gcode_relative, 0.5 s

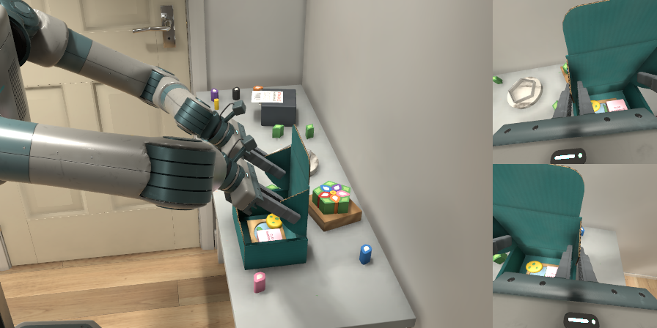R 701 -41 923, 76 9 -65, 12 -99 0, 14. L 684 127 924, 76 6 -64, 8 -100 0, 14. Base. Camera 562 -1091 1777, 3 83 -56, 100 -4 0

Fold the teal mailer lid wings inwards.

T1 G91 G1 X0.0 Y-2.0 Z-0.1 A0.0 B0.1 C-2.1 S0.2
T2 G91 G1 X0.1 Y2.4 Z1.0 A0.0 B-0.4 C2.6 S0.0
